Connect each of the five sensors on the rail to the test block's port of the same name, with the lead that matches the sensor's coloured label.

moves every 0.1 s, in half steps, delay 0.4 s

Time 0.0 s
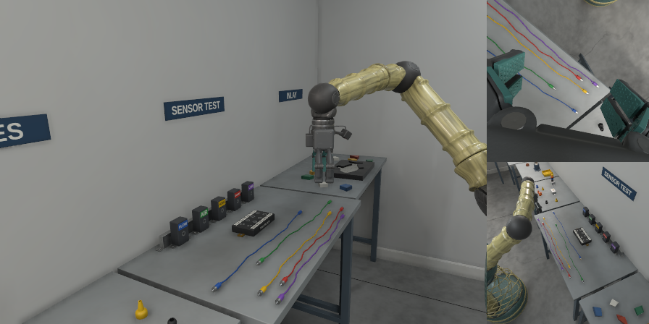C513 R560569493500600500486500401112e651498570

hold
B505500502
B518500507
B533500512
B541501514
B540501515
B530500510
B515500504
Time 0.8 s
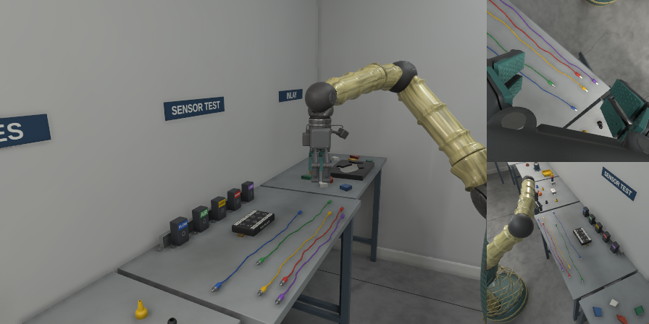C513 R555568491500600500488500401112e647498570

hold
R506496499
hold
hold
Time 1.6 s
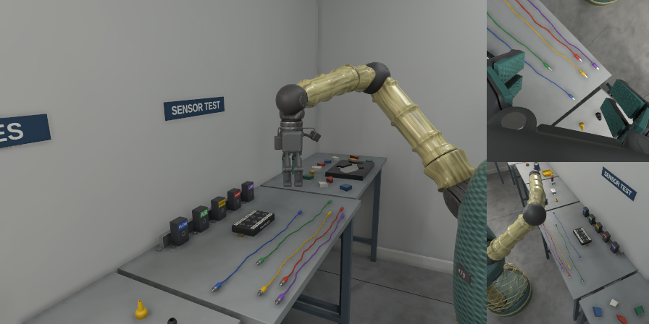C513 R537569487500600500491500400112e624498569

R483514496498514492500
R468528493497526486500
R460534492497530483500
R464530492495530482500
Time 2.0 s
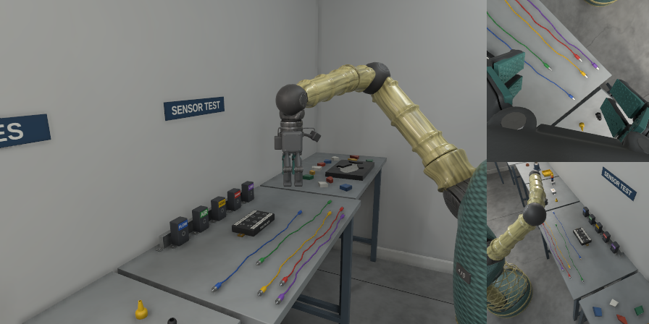C513 R537569487500600500491500400112e624498569

R470526494494530481500e456516482
R470528494492530483495e459520489
R467528495494530484500e464518490
R470524494493530485492
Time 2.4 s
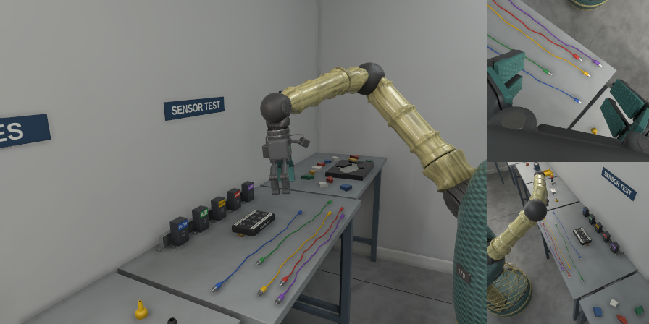C513 R530575486511599497473500404112e617499565

R473524494490530486500
R473522494489530485496
R473524494489532485500
R473522494489530488497
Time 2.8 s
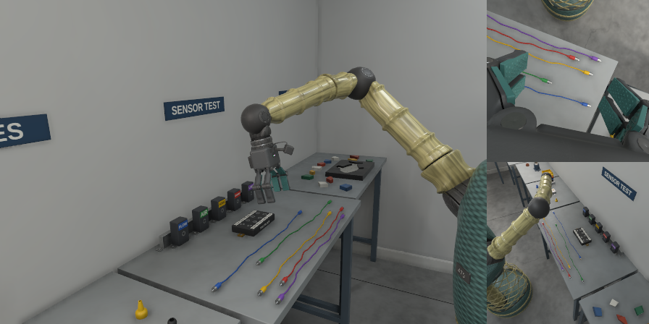C513 R523581485522597488451500413104e608502561

R475522495486530488500e481530514
R475522495486530488496e482532519
R472522495485530490500
R473520494485530490496
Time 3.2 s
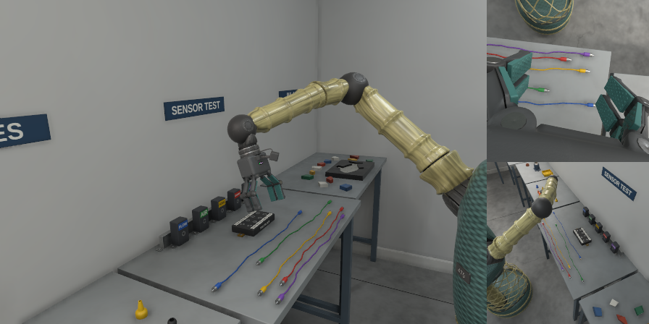C513 R517586484529592474432501427097e602507560

R476522493484530491500
R473520494483532493497
R472522495483532493500
R473522494483530493496
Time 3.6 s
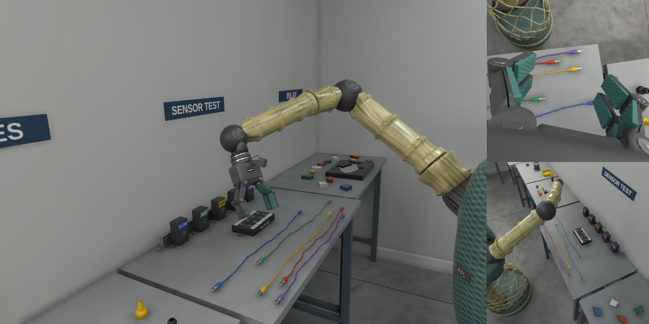C513 R511591483529586458417500444089e598513563

R474520492482530495500e501534530
R475522495483530496496e503536534
R473522496482530498500e505532532
R473522494481532499496e507530532
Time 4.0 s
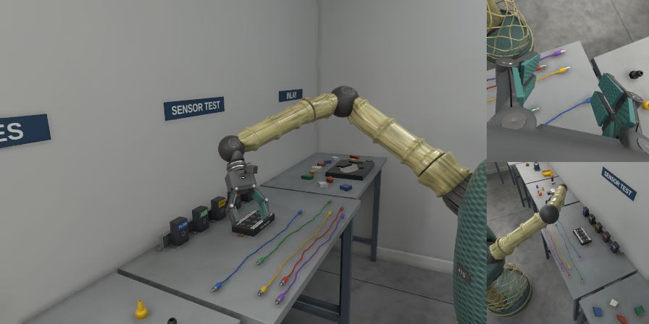C513 R505596482522578441406500466081e596518568

R473524494481532499500
R472524495481530499497
R475526495482530502500
R473528494481532504496
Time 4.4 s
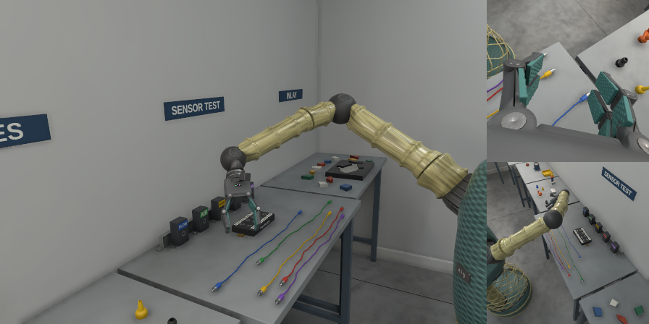C513 R499601480509569428401500488073e596525574

R475526495481532504500
R473530496482530505496
R473532496484530506500
R475536495483532508497
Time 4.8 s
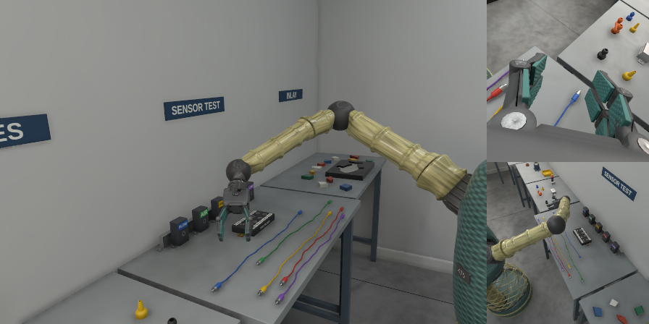C513 R493606479491558419401500512065e598533580

R477540494483532508500
R481542496483530508500
R487544498487522508500
R496540499493514507500
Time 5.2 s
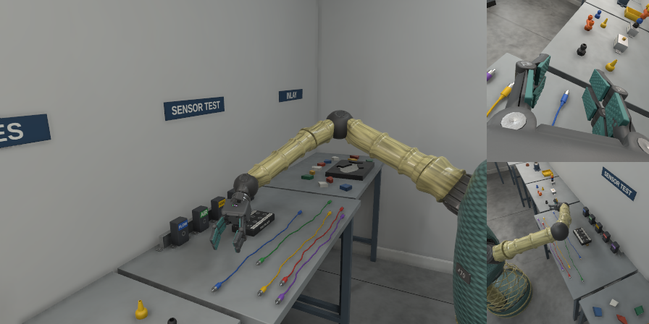C513 R487613478470546417406500535057e599542587

R498526499
R501510498499502502500
R501502496
hold
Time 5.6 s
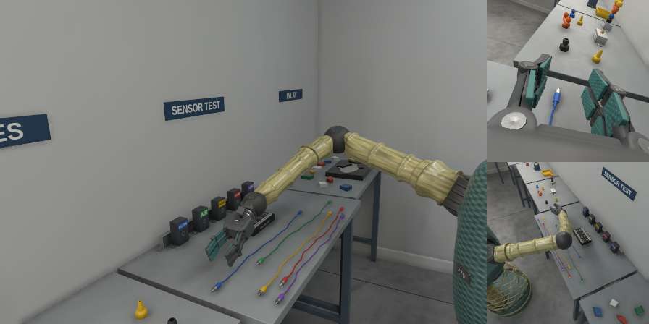C513 R483623478452536420415500552056e599559594

hold
hold
hold
hold
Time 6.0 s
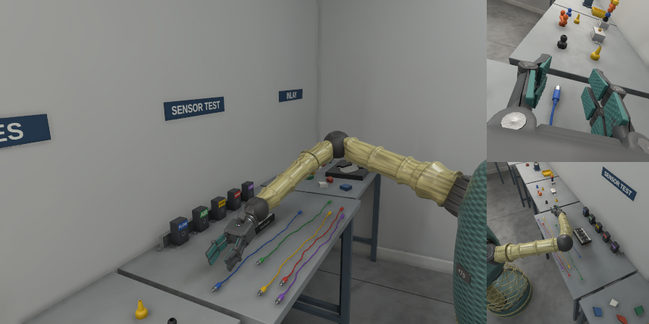C513 R483625478449534421416500554056e599564595

R501498498
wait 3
R497516486500498500478
R495532475500498500472
R494542477500498500500
R496542485500498500500
R500538493
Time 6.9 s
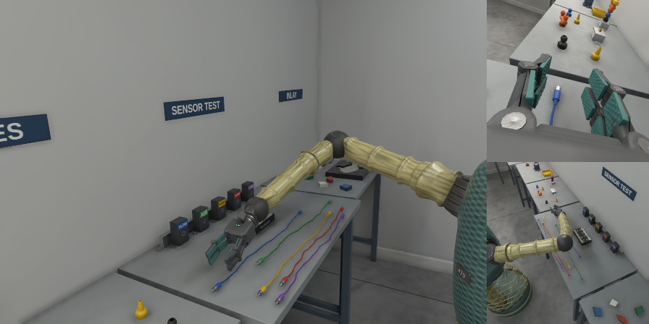C513 R483625478450534421416500554056e599564595

R501528496
R501516498
R500508500
R500504500
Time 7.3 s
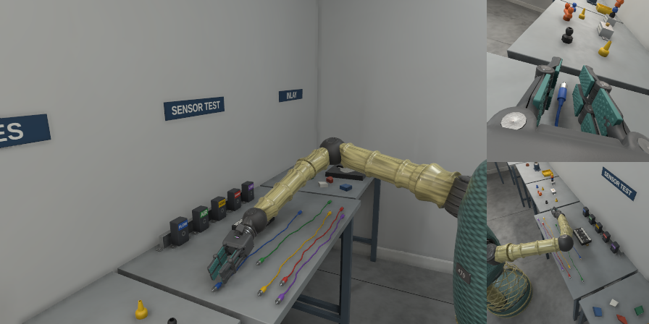C513 R482634473451534420415500552028e595571593

hold
hold
R501498498500500500472
hold
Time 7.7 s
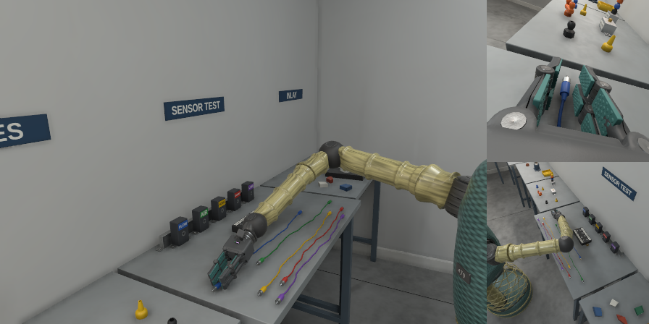C513 R482638473451534420415500552028e594574594

hold
hold
hold
hold
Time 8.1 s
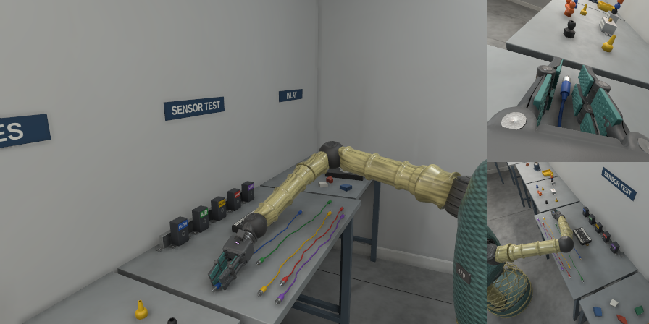C513 R482638473451534420415500552018e594575594

R503468507
R504434512503500499500e516442501
R507422515508500496500e517410492
R505426513513500492500e515394481
R504428515516500491500e517388475
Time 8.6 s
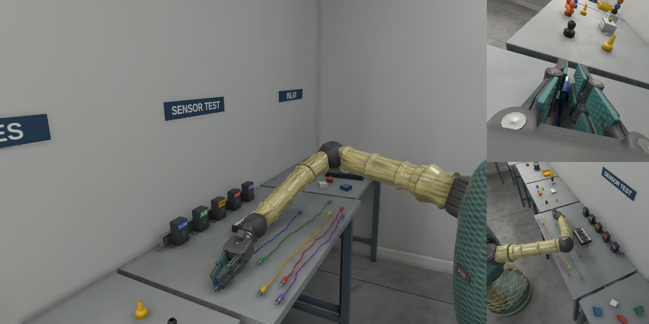C513 R482637473451534420415500552013e594574594

R508426520517500490500e524386473
R511420527521500488500e530388470
R514418539523500487500e538394473
R517418553526500484500e548394472
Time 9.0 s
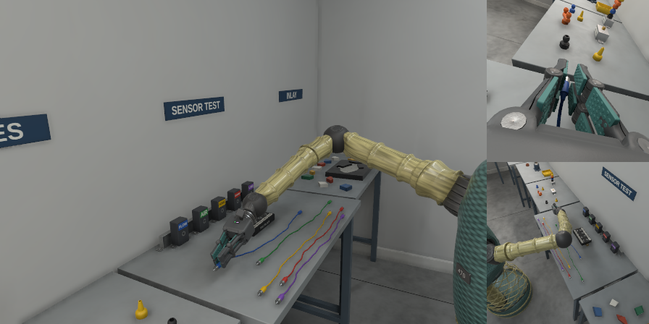C513 R483621477452541422415500552013e598558593

R523426569527500482500
R528440582530500482500
R531454589531500483500
R534468596532500481500e545434473
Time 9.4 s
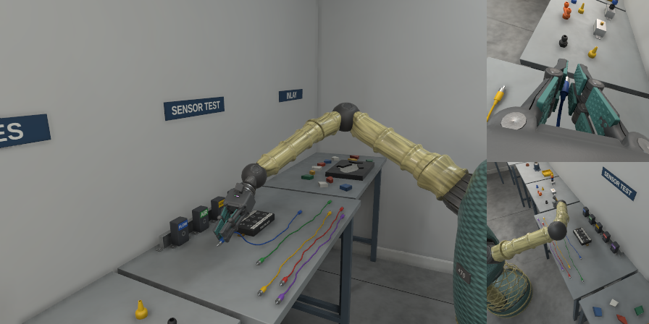C513 R486604484457556429415500552013e605535587

R533482600532500481500
R534492603532498481500
R535496601534498479500e524456473
R536496600534500479500e519462472
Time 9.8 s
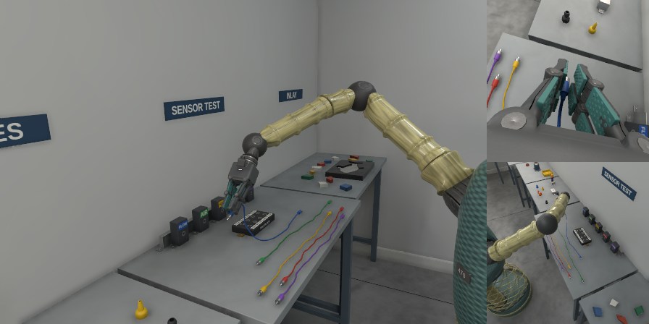C513 R492592503465575443415500552013e617515581

R535496601534500479500e516464470
R535498604534500479500e511466469
R535496601532500481500e506468470
R535496601532500481500e503472471
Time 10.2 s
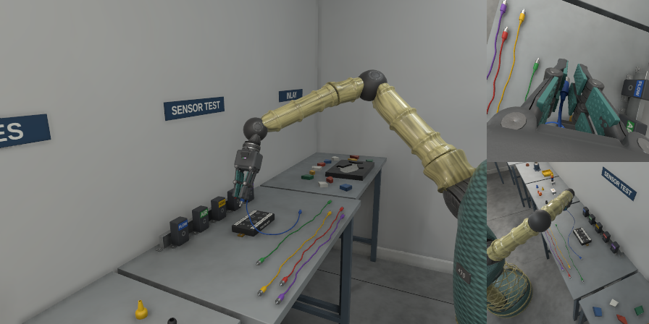C513 R500590526477590463415500552013e625505577

R535500601532500481500e499478470
R535510601531498480500e494484474
R534524599530498482500e487488477
R532538592529500483500e478484465
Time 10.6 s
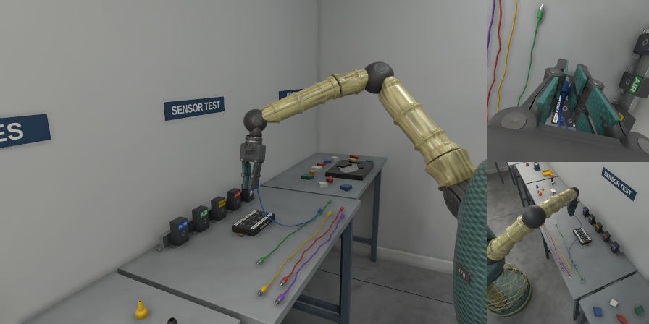C513 R508589549491598485415500552013e628498572

R527558581529500483500
R522574566527498485500
R517588550525498485500e446510473
R511588534521500488500e442518475
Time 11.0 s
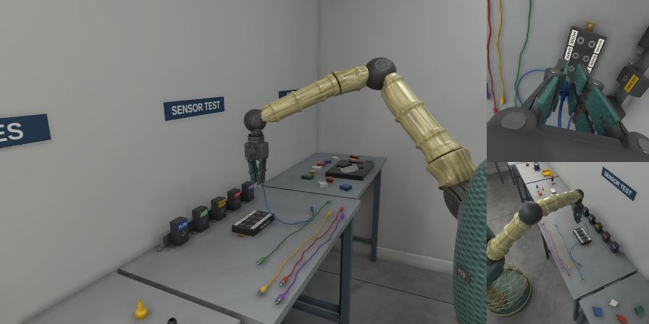C513 R516593571504600506415500552013e628494567

R506576519515500493500e450518480
R504558508508500496500e468516490
R503534502
R502516501
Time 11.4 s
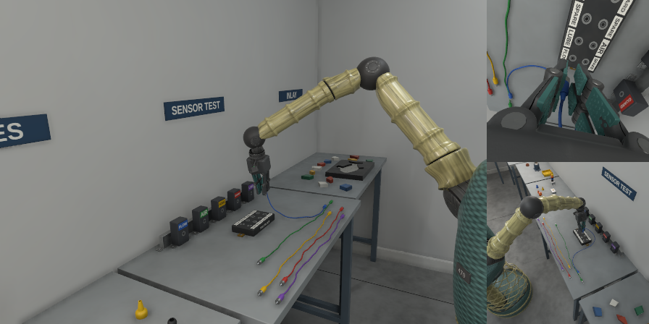C513 R521609584515596524415500552013e619494561

hold
hold
hold
hold
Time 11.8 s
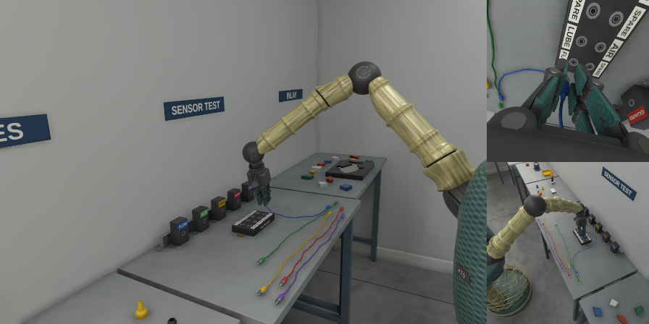C513 R522620587518594529415500552013e611498558

hold
hold
hold
hold
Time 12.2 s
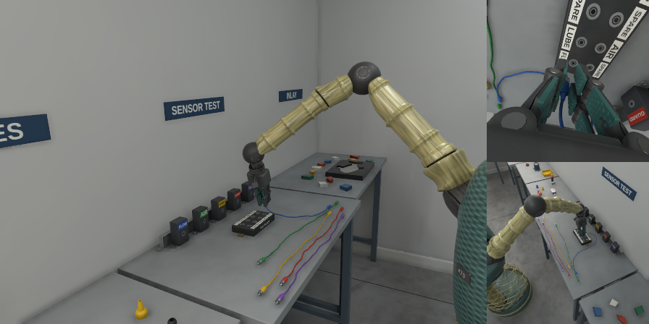C513 R522620587518594529415500552013e611498558

hold
hold
hold
R492516502
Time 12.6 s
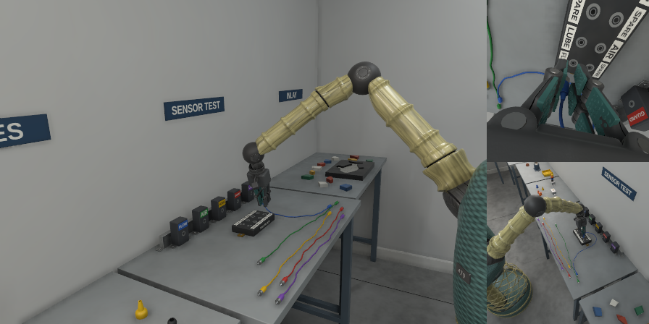C513 R522620587518594529415500552013e611498558

R484532501
R486534503
R494524501502498501500e487512505
R501516498
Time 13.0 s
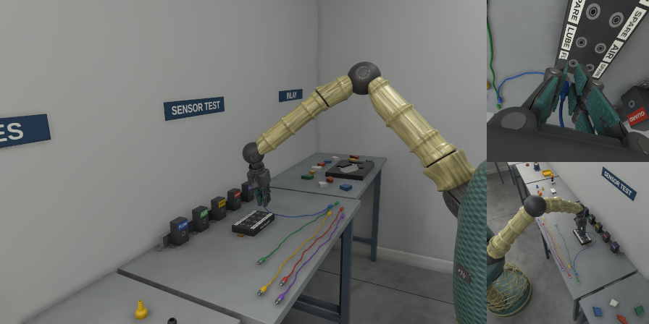C513 R522620587518594529415500552013e611498558

R501512498
R499512497
R499512497
R501514498
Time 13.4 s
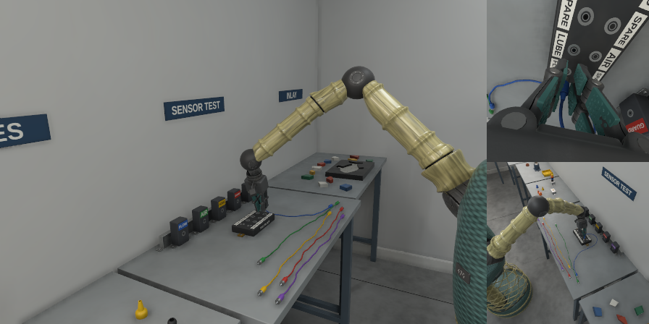C513 R519627587518594529414500552013e606502559

R500514500
R500518500
R500520500
R500522500
